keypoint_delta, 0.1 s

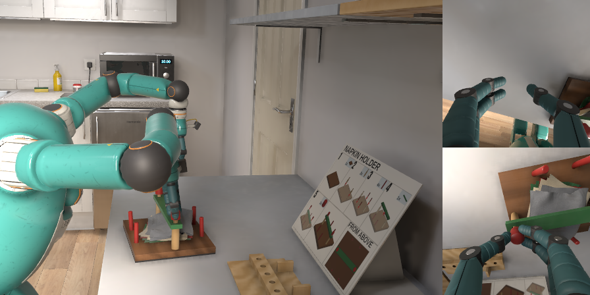R -106 439 1198, 14 99 8, -19 -5 98, 11, tips 0 -15 144, 12 12 145, -12 15 145. L -138 415 1629, -1 100 0, 44 0 -90, 34, tips 0 26 146, 12 -25 147, -12 -25 146. Base. Camera 559, 1 22 98, 100 -3 0

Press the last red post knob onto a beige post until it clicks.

R500510500497499509501501487t500532481i500475486m500470483 L501500500502501496498500504t500500500i500500500m500500500
